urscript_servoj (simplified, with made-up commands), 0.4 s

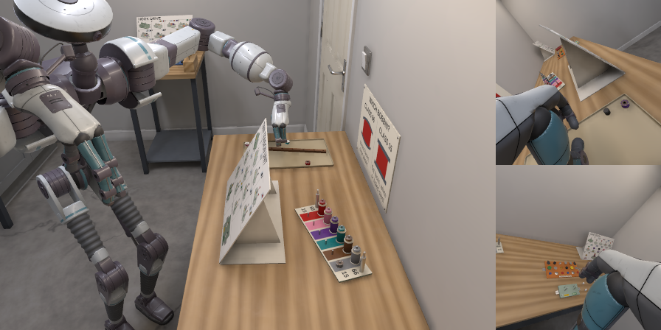R joints 114 60 -44 119 -104 105 -131, 637 -292 1269, 0 1 -100, 100 0 0, 119, tips 21 -14 152, 30 130 154, 6 130 155. L joints 113 112 -102 114 124 -49 -68, 419 577 872, 5 -4 -100, -65 76 -6, 8, tips 24 -38 133, 27 -78 135, 9 -54 93. Torso joints 415. Base. Camera 1231 -547 1643, -56 64 -53, 77 64 -4
right: servoj([1.9831, 1.0433, -0.7734, 2.0713, -1.8204, 1.8387, -2.2885])
right: rq_move(0)
right: set_thumb([0.021, -0.014, 0.152])
right: set_index([0.030, 0.130, 0.154])
right: set_middle([0.006, 0.130, 0.155])
left: servoj([1.9645, 1.9566, -1.7883, 1.9841, 2.1586, -0.8559, -1.1819])
left: rq_move(238)
left: set_thumb([0.024, -0.038, 0.133])
left: set_index([0.027, -0.078, 0.135])
left: set_middle([0.009, -0.054, 0.093])
set_torso([0.415])
set_base([0.000, 0.000, 0.0000])

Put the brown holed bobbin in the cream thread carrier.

right: servoj([1.9796, 1.0442, -0.7752, 2.0723, -1.8222, 1.8367, -2.2888])
left: servoj([1.9820, 2.1224, -1.8605, 1.9947, 2.2010, -0.9160, -1.3476])
set_torso([0.417])
set_base([0.000, 0.000, -0.0001])
